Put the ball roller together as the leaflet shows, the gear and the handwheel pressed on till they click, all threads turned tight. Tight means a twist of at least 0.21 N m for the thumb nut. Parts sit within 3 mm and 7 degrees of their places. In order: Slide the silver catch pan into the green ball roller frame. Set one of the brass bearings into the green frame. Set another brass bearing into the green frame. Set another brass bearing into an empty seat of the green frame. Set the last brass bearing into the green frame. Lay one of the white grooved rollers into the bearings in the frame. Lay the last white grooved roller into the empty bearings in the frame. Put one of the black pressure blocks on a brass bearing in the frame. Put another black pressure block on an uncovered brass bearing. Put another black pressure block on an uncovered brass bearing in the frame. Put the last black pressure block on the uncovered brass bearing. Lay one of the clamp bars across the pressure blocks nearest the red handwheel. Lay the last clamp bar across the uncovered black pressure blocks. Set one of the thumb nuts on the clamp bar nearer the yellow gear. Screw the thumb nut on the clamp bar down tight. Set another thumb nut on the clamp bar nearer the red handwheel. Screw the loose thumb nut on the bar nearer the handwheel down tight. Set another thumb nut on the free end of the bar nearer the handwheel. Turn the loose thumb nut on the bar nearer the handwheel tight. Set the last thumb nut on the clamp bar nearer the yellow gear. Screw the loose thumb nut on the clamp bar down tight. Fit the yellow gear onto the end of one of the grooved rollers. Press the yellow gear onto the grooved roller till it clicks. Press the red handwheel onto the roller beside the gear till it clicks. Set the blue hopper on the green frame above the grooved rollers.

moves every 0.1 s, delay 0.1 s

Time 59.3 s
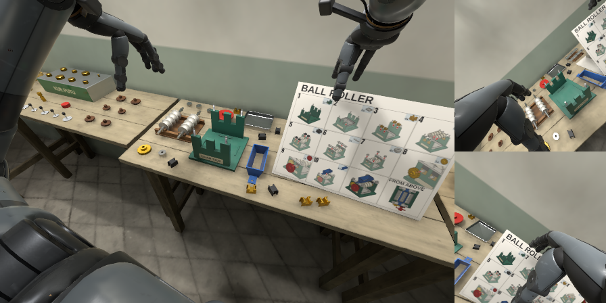C544 R565549357501600499544500590096t517487622i529606624m506607625r482607621e605526264 L449547363501600500456500410096t517513622i529394623m506393625r482393621e393563296 E527544

hold
R500496499
R500490499
R503488494
R505491487
R510497478
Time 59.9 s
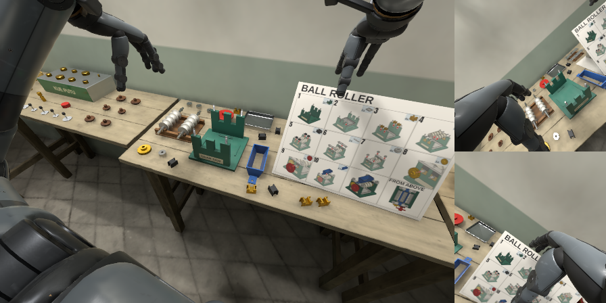C544 R566545354501600499544500590096t517487622i529606623m506607625r482607621e606524262 L449548363501600500456500410096t517513622i529394623m506393625r482393621e393563296 E527544

R515502468
R519505460
R520506456
R519506457500500500500
R518506459
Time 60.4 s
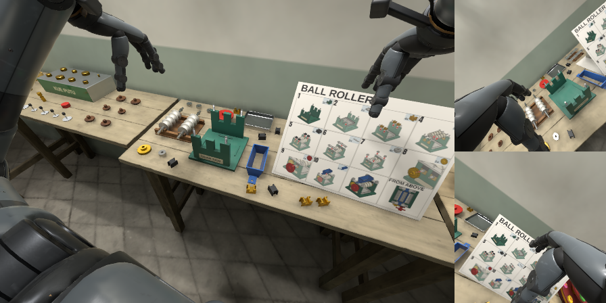C544 R576548334501600500544499590096t517487622i529606623m506607625r482607621e619527244 L449547363501600500456500410096t517513622i529394623m506393625r482393621e393563296 E527544

R514505467
R510503477
R506502488
R502501496
hold
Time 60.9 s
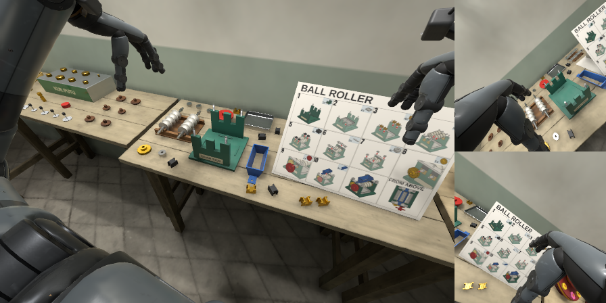C544 R581549323500600500544500590096t517487622i529606623m506607625r482607621e623528233 L449547363501600500456500410096t517513622i529394623m506393625r482393621e393563296 E527544

hold
hold
R500497500 L500497499
R500492500e500492500 L500492500e500492500
R500485500e500484499 L500485500e500484500
